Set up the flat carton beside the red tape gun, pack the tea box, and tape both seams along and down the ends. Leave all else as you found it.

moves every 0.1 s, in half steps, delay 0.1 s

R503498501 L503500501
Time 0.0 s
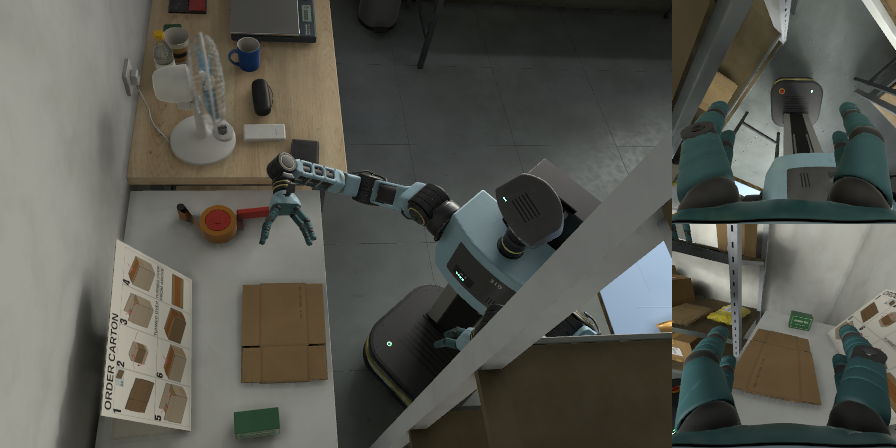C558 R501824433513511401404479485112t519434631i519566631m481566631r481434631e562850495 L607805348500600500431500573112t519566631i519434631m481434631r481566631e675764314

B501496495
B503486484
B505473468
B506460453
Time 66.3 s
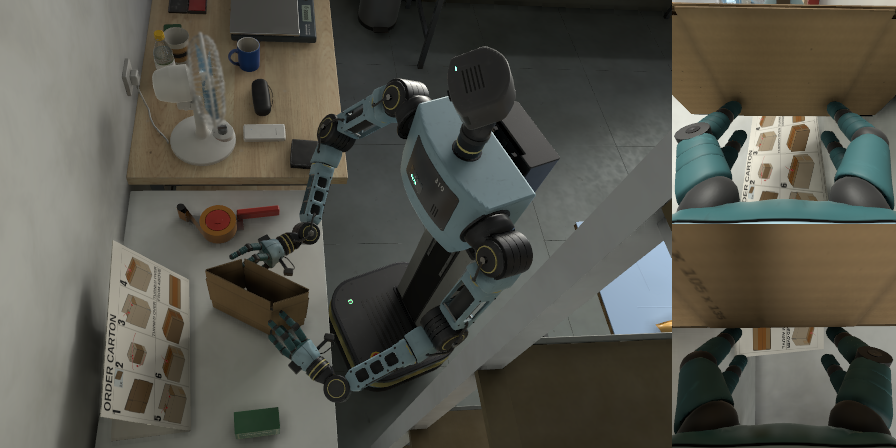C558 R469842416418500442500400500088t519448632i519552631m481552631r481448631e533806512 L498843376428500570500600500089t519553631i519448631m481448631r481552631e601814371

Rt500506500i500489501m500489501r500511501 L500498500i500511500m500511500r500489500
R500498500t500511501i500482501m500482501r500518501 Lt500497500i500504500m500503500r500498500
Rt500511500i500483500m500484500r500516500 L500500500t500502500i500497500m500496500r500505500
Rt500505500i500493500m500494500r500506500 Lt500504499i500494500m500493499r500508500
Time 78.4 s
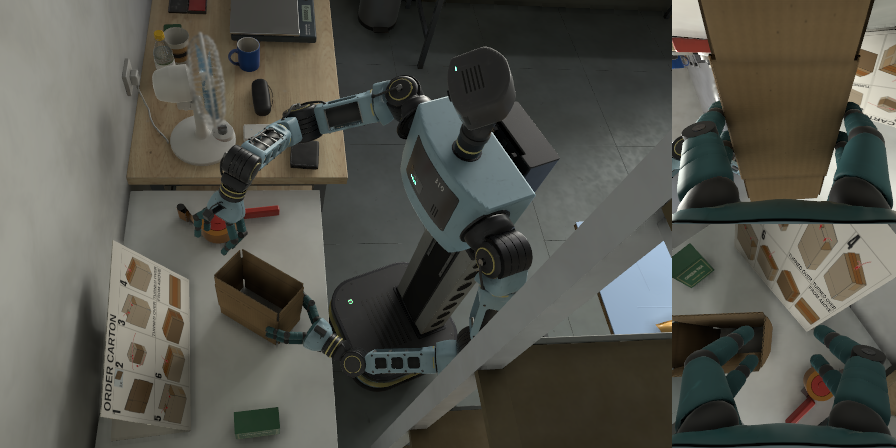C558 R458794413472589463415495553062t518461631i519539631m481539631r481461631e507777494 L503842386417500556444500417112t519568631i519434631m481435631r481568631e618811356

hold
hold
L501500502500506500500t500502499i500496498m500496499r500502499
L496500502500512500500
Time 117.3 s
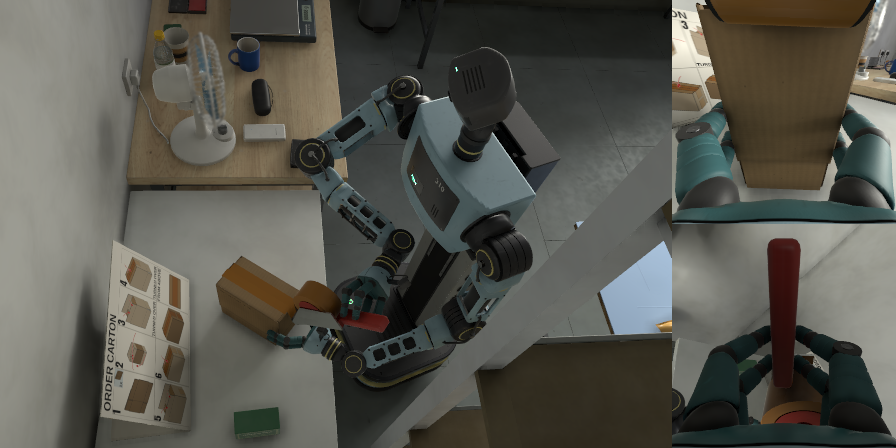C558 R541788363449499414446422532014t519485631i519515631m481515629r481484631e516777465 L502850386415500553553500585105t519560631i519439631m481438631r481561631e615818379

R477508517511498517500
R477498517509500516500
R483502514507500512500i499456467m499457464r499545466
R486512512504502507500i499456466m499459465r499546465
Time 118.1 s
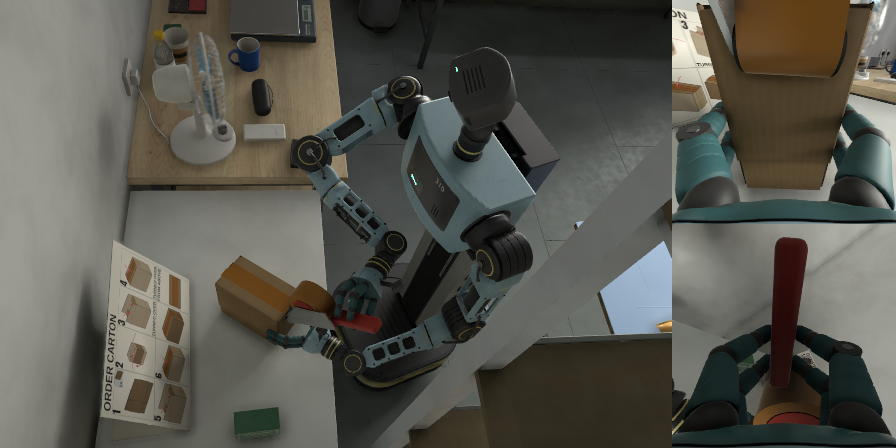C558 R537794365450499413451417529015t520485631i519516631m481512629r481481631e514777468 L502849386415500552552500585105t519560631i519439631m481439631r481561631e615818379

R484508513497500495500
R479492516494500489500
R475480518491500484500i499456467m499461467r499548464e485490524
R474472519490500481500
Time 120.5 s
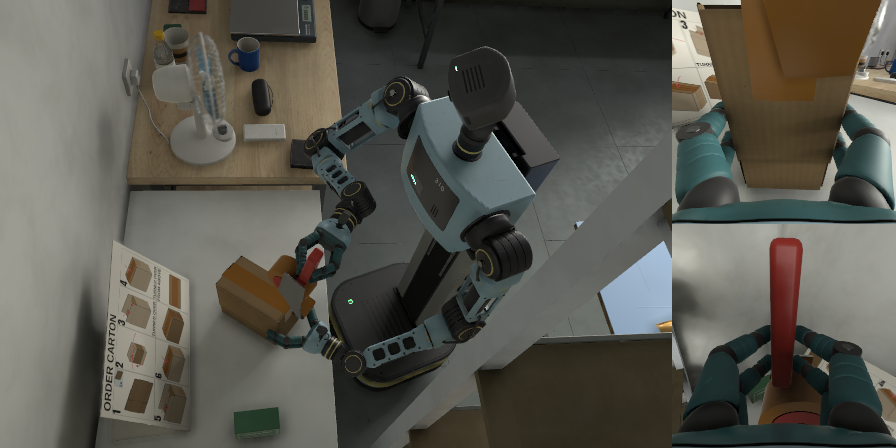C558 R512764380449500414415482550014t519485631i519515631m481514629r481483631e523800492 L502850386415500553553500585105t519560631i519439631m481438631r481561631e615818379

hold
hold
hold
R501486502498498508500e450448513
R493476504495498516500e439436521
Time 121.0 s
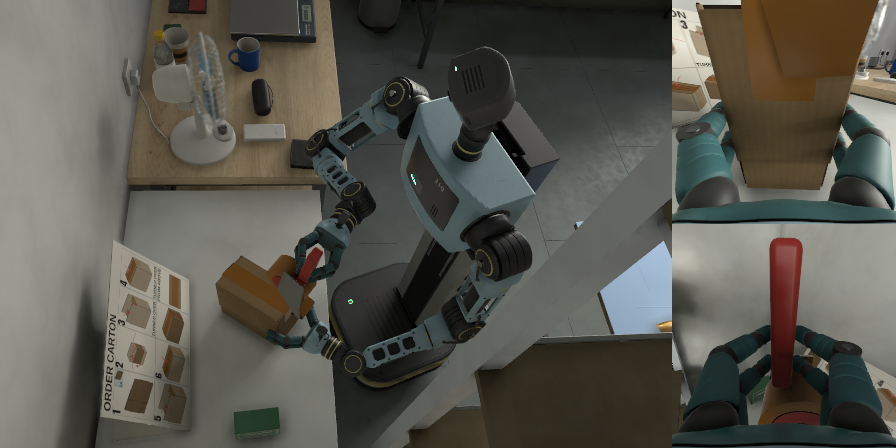C558 R512764380449499414416482551014t519485631i519515631m481514629r481483631e524801492 L502850386415500553553500585105t519560631i519439631m481438631r481561631e615818379

R485462506493498529500e445440525
R480458509490498540500t499533480m500460468e470466525
R480452509488498545500
R480452509487498548500
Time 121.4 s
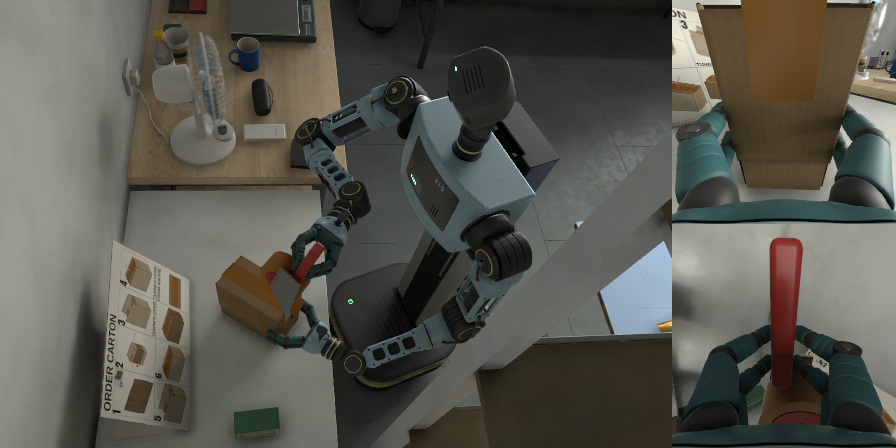C558 R510759380450489414418474551014t519485631i519515631m481514629r481483631e516793495 L502850386415500553553500585105t519560631i519439631m481438631r481561631e615818379

R479452507488498550500
R480456509489498551500
R481464508492498552500
R483472507495498550500
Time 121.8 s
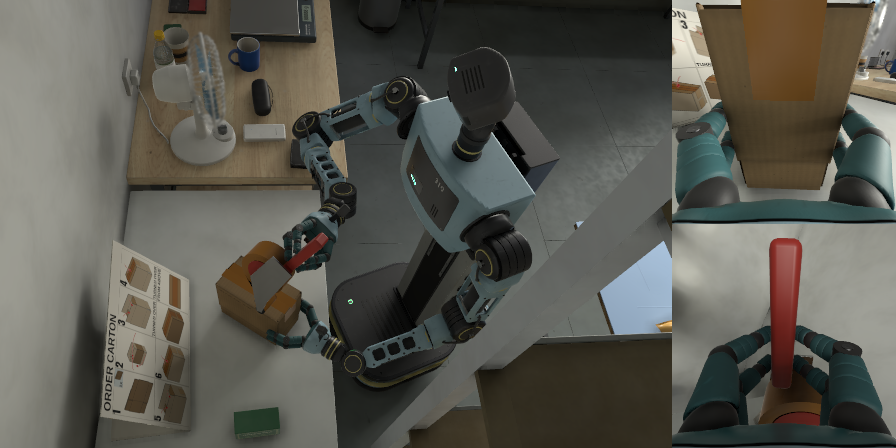C558 R507751381457471415427457552014t518484631i519515631m481514629r481483631e515791499 L502850386415500553553500585105t519560631i519439631m481438631r481561631e615818379

R485482506500498550500
R489492506504498550500 Li500521504r500483504
R491502505507498551500
R494510506511498551500
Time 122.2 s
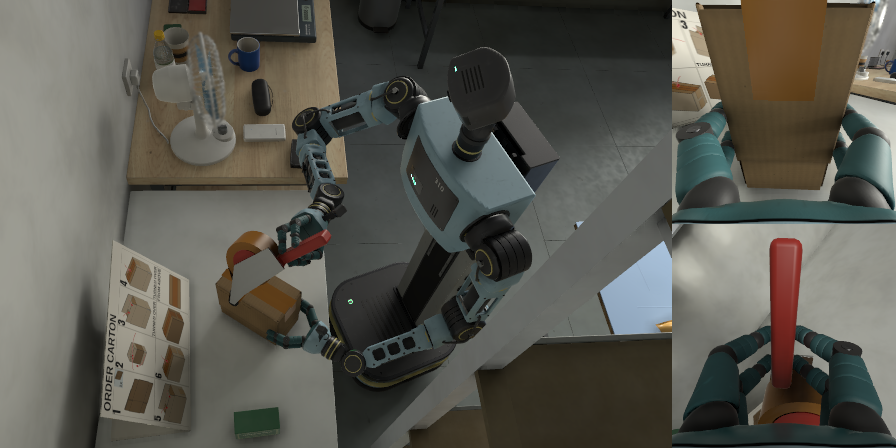C558 R504747382468459415441439552015t518484631i519515631m481514629r481483631e514790502 L502850386415500553553500585105t519560631i519439631m481438631r481561631e615818379

R494514506514498551500
R494520506516498551500
R494526506519498549500
R489536506521498548500e506502520
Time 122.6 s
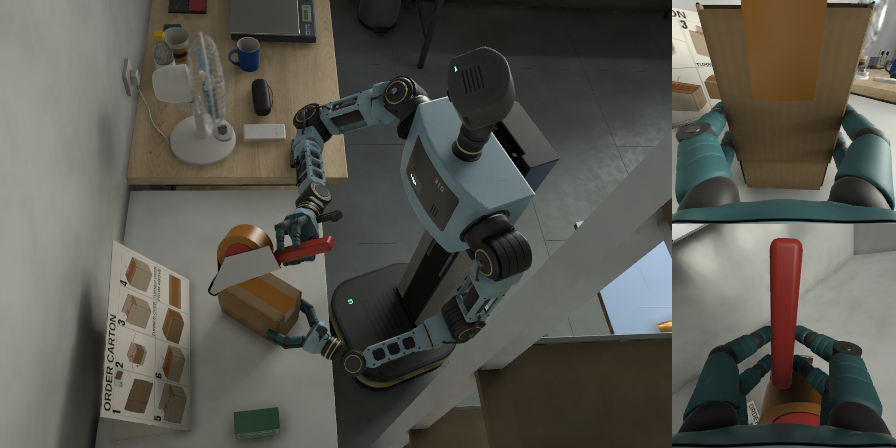C558 R503750383481457412459422547015t518484631i519515631m481514629r481483631e515790506 L502850386415500553553500585105t519560631i519439631m481439631r481561631e615818379

R488544507525498546500m500460469e486472528
R486554508528498544500e469438535
R483560511532498542500e457414539
R481566515533498541500e458404536
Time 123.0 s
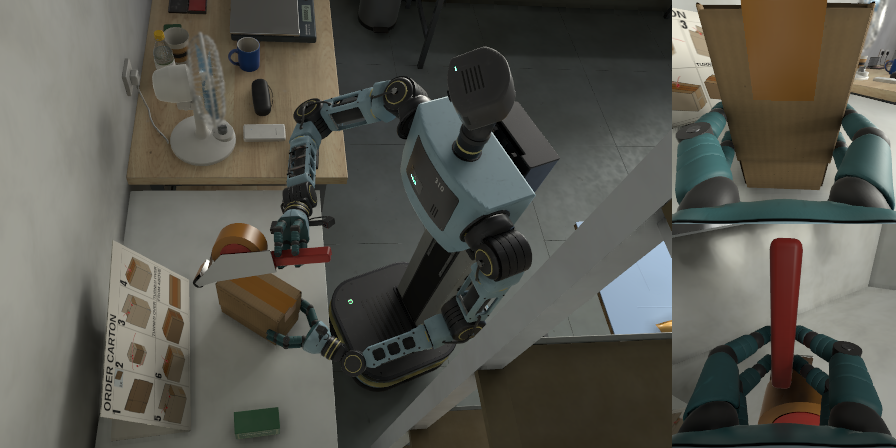C558 R501757383492465407480409536015t518485631i519515631m481514629r481483631e514788510 L502850386415500553553500585105t519560631i519439631m481439631r481561631e615818379

R477572517534498538500e464408531
R475576518538500536500e471414522
R475580520540498536500e476418515
R472580524541498535500e481420515
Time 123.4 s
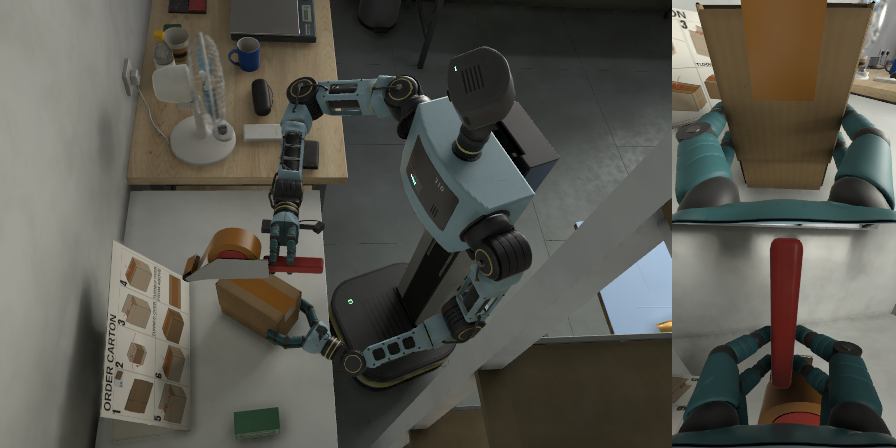C558 R498769385498482402499402518014t518485631i519515631m481514629r481483631e508774515 L502850386415500553553500585105t519560631i519439631m481439631r481561631e615818379

R470580529542498532500e483418511
R470578537543500529500
R466578543545500528500
R467578549547500525500
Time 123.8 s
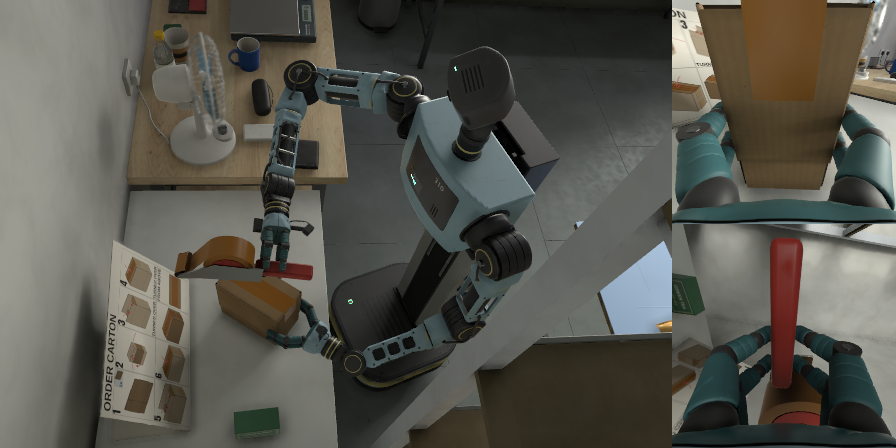C558 R493783389500504400516401496014t518485631i519515631m481514629r481483631e506762518 L502850386415500553553500585105t519560631i519439631m481439631r481561631e615818379

R464576556548500522500
R463574563549500519500
R462570568550500516500m501460470r500547462
R461570571551500515500
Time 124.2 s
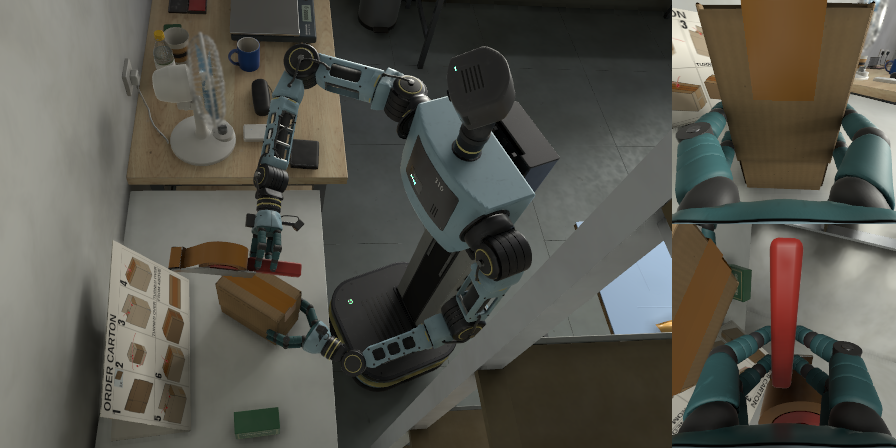C558 R487797398499529404527408472014t518485631i519515631m481514629r481483631e505748518 L502850386415500553553500585105t519560631i519439631m481439631r481561631e615818379

R461570575551502514500
R463568579550502512500e507424458
R469566578549502510500e506454477
R473560576545502508500e503482494
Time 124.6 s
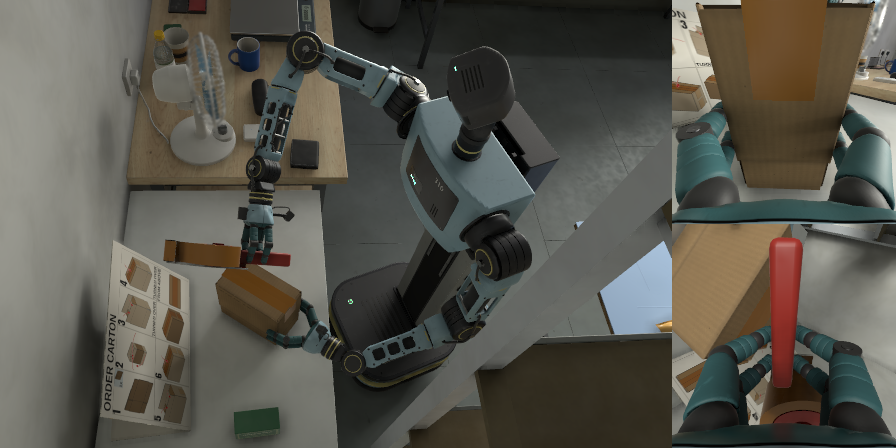C558 R481809410496554416533421448014t518485631i519515631m481514629r481483631e506733513 L502850386415500553553500585105t519560631i519439631m481439631r481561631e615818379

R477560576544504506500e501502506
R478560582543504504500e500510513
R481564587545506503500e500512513
R484564593544506501500e500518516 Li500522504r500484503
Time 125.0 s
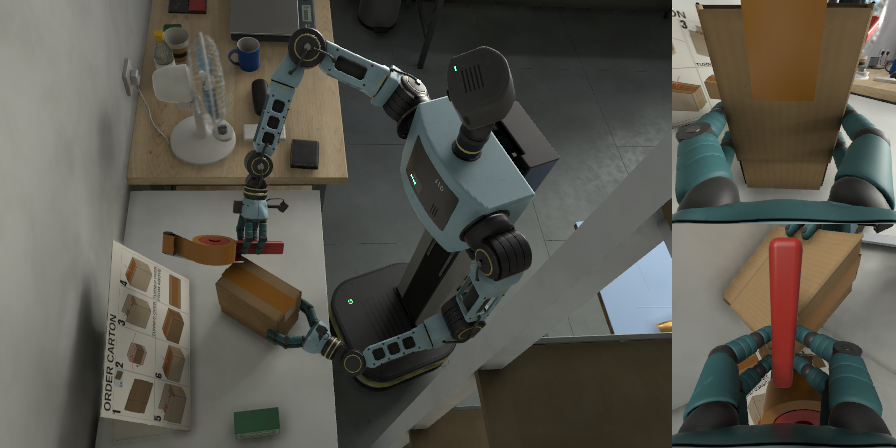C558 R476820423494573432534437430014t518485631i519515631m481515630r481484631e506732514 L502850386415500553553500585105t519560631i519439631m481439631r481561631e615818379

R486564596543506500500e499516512 L503494501
R490562596542506498500i501456467m501458468e498518510 L503482501
R493560597541506496500e498520510 L503468501
R496560598540508494500e498522508 L503450501
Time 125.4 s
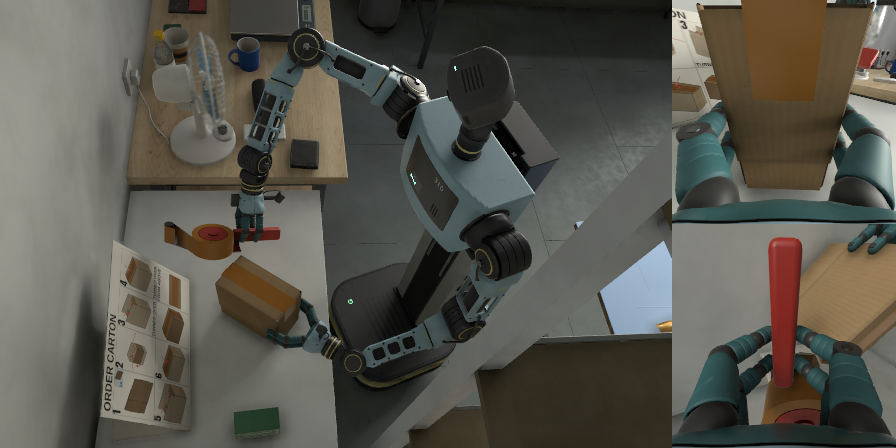C558 R473831439494587451532455416014t518485631i519516631m481515630r481484631e506734517 L502849386415500553553500585105t519560631i519439631m481439631r481561631e616818379

R496560598540508494500e498532513 L504452498514500492500
R496560598540506494500e497546515 L502464499536500478500
R496560598540506494500e499552519 L503484501563500461500
R496560598540506494500e499556514 L502494499588500448500
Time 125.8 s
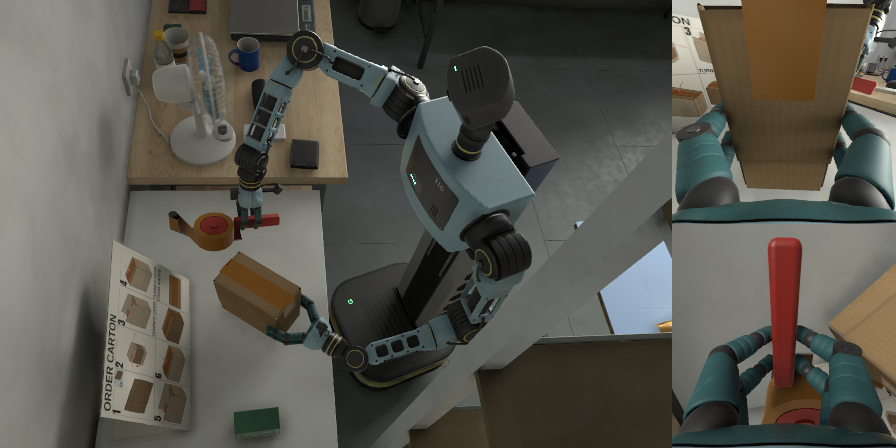C558 R472842456496596472527474407014t518485631i519516631m481515630r481484630e506739520 L502842386415501552552493585105t519560631i519439631m481439631r481561631e619818377

R495562589537506496500e499560512 L503498501605500437500e501494472
R498562576532506496500e499564507 L504498498615500431500
R500562555524504498500e499564503 L504496500618500428500
R502560533i501456467m501457466r501545463e501560497 L504498498620500427500e501490468
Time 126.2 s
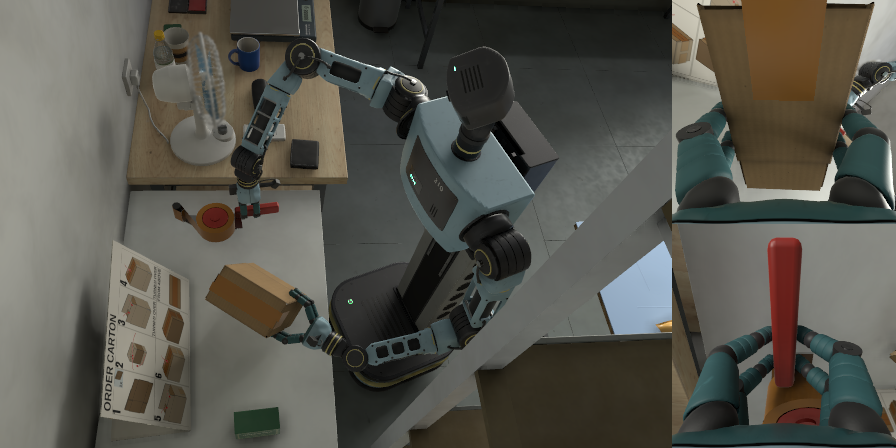C558 R470852471500600493523494403014t518485630i519516631m481516630r481485630e506748522 L502842386415500553540436565105t519560631i519439631m481439631r481561631e620817373

R504554516e500554496 L504498498620500427500
R505544504e502540495 L504498498621500426500
R504534500499500503500t500518492i500474487m500474487r500527486e502530495 L504500500621502426500
Rt500501500i500501500m500499500r500499500 L504498500620502424500
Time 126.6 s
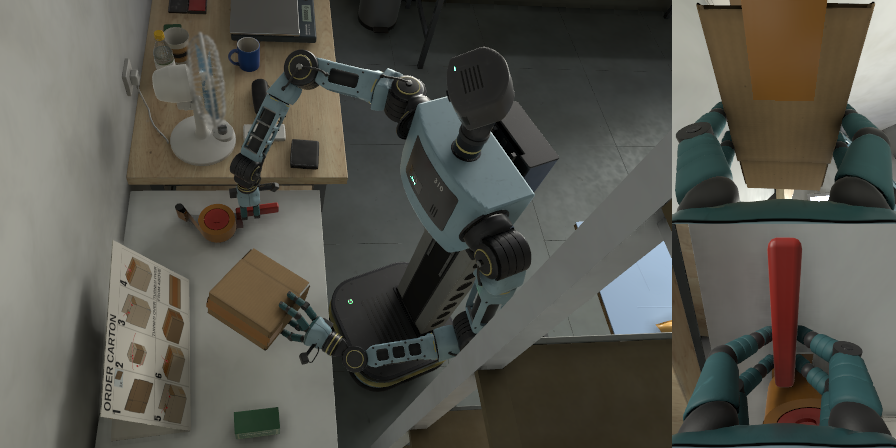C558 R470862476501600500522500402014t518485630i519516631m481516630r481485630e506757522 L502842386415500552504400506105t519560631i519439631m481439631r481561631e621816368

Rt500498500i500502500m500502500r500498500 L502498499619502425500
Rt500496500i500503500m500504500r500496500 L502498499619500425500
Rt500490500i500509500m500510500r500490500 L502500499615500427500
Rt500482500i500516500m500516500r500483500 L502500499610500430500e496492480
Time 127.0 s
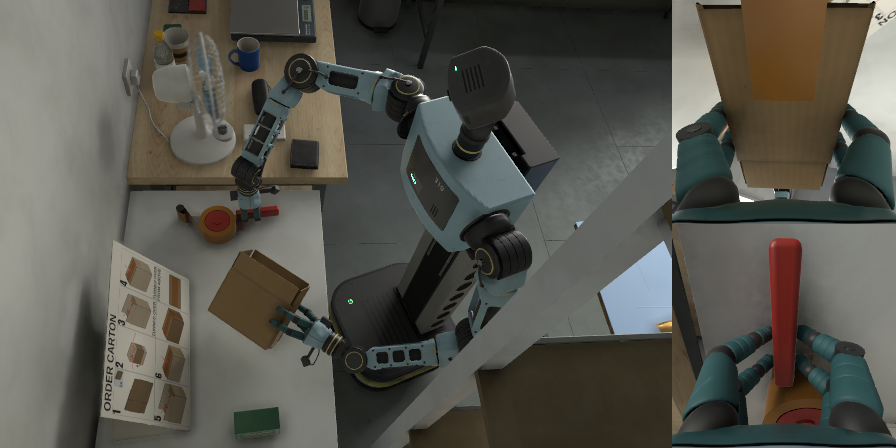C558 R470864476500600500522500402021t518482631i519519631m481519631r481481631e507759521 L502841386415500553465425444105t519560631i519439631m481439631r481561631e620813362

Rt500486500i500513500m500513500r500487500 L502498499597500439500
Rt500493500 L502498499580500450500
Ri500503500m500503500 L503506501556500465500
L503524501
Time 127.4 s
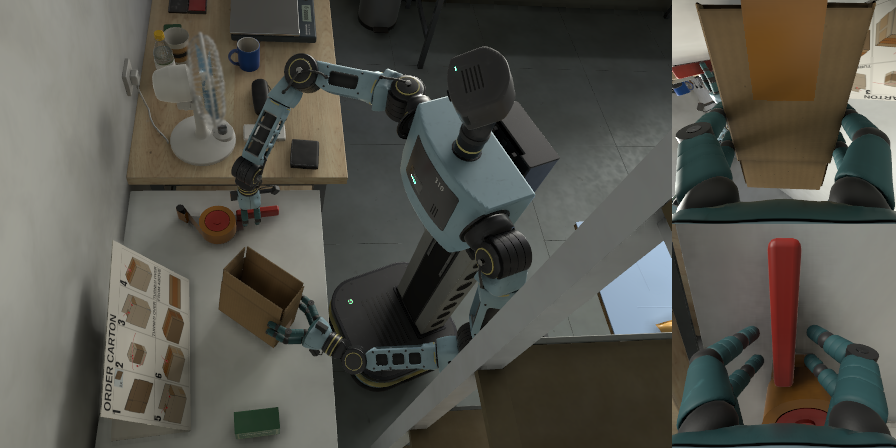C558 R470864475500600499522499402049t518467631i519532631m481532631r481468631e507759521 L502842386415500553448483417105t519560631i519439631m481439631r481561631e620812359

R503488501t500497500i500503500m500503500r500497500 L503536501514500492500
R503470501e508498519 L503534501
R503442501 L503524501
R503416501
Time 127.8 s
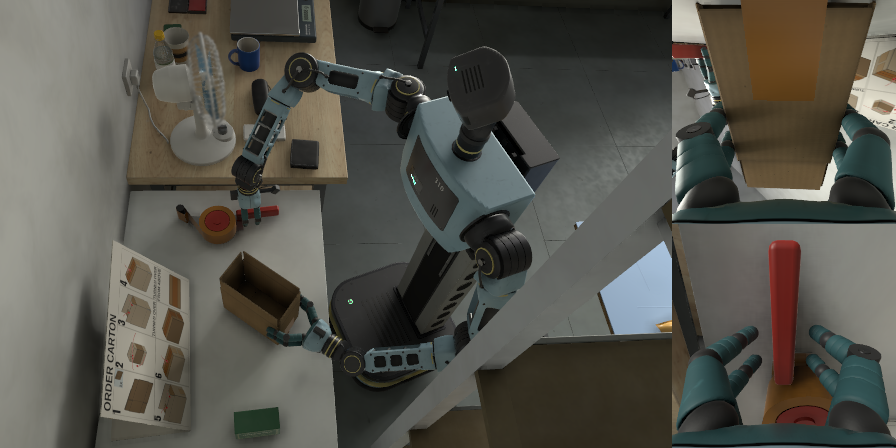C558 R470863475500600499522500402053t518465631i519535631m481535631r481465631e507758522 L502846386415500553447500415105t519560631i519439631m481439631r481561631e618813360

R503404501
R502410499
R502434499
R502462499
